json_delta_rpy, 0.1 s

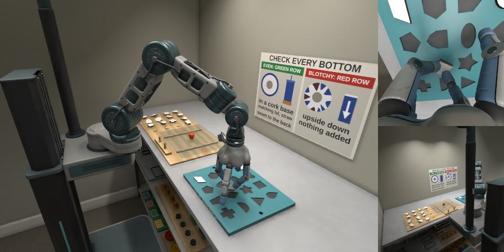R 429 -415 62, 0 1 -100, 63 -78 -1, 10, tips 0 -14 158, 97 0 155, 0 15 158, -97 0 156. Base. Camera 25 -924 558, 39 83 -40, 90 -43 -1

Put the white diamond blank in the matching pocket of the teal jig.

{"arm": {"position": {"x": 0.5, "y": -1.8, "z": -0.8}, "rotation": {"roll": 0.1, "pitch": 0.0, "yaw": -0.6}, "grip": 0.00}}
